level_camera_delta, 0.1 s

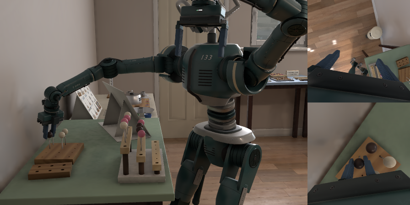R -500 473 1527, -22 96 18, 62 0 78, 28. L 120 59 918, -11 98 -18, -88 -1 47, 110. Base. Camera 567, 0 21 98, 100 2 0

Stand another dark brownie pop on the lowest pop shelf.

R500489500500500500498 L500500500 B500500500
